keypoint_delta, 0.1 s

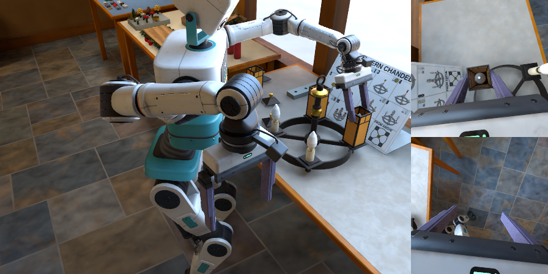R 40 557 518, 0 100 0, -85 0 -53, 128. L 521 750 1123, 20 90 -38, -89 0 -46, 57. Base. Camera 1701, -3 59 81, 100 5 0

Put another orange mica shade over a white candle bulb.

R500500500 L500501500508501505491501496 B500500500
